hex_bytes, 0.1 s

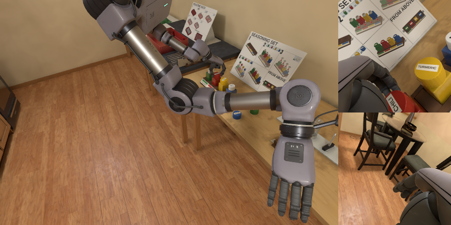R 238 486 244, 11 99 -8, -40 -3 -92, 96, tips 15 -12 123, 26 105 124, 5 106 125, -16 106 122, -40 102 103. L 219 703 1155, 0 100 0, -99 0 -13, 37, tips 15 -20 124, 23 -71 125, 5 -72 125, -11 -40 60, -27 -37 55. Base. Camera 809, -8 64 76, 99 13 0

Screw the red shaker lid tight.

8008008008008008000008008008008008008008008008008008008008008008008008008008037E99DDC5B800800800800800800800800800800800800800800800800800800
